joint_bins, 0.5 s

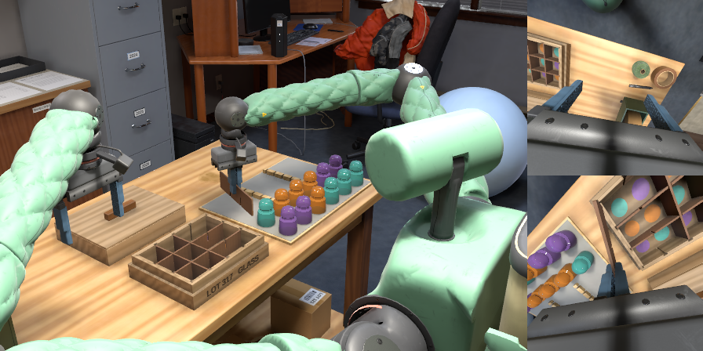R joints 119 52 -110 114 -73 87 -96, 695 -243 154, 0 -1 -100, 43 90 0, 3. L joints 127 57 -98 115 118 -103 60, 610 277 326, 0 0 -100, 0 100 0, 110. Torso joints 491. Base. Camera -214 875 883, 53 -73 -43, -81 -58 -2

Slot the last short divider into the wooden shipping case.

119 104 135 130 128 120 88 0 128 128 128 128 128 128 128 255 128 128 128 128
